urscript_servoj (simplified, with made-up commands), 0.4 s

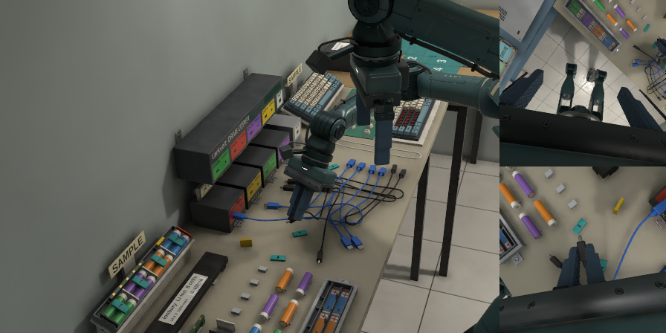R joints 74 58 -78 102 78 -60 7, 541 -231 94, 41 30 -86, 60 -80 1, 11. L joints 148 10 -126 59 -32 105 -142, 454 102 465, 0 0 -100, 0 -100 0, 110. Torso joints 327. Base. Camera 650 893 915, -1 -85 -52, -100 6 -7
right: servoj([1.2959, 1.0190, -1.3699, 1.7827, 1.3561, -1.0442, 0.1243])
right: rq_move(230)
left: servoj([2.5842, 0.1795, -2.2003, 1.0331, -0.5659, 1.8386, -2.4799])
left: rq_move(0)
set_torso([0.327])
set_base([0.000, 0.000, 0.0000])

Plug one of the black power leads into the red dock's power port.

right: servoj([1.2963, 0.9778, -1.3599, 1.7065, 1.0970, -1.1377, 0.6646])
right: rq_move(255)
